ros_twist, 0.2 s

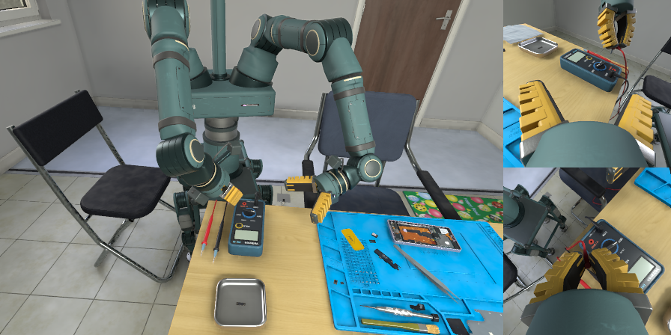R 624 -35 833, -34 51 -80, 83 56 1, 8. L 654 129 813, 20 -93 -31, -98 -21 0, 87. Camera 1156 -97 1272, -81 17 -56, 18 98 4

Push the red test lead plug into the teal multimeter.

right_twist: {linear: {x: -0.015, y: 0.037, z: -0.010}, angular: {x: 0.00, y: 0.00, z: 0.00}}
right_gripper: {position: 0.008}
left_twist: {linear: {x: 0.000, y: 0.000, z: 0.000}, angular: {x: 0.00, y: 0.00, z: 0.00}}
left_gripper: {position: 0.086}
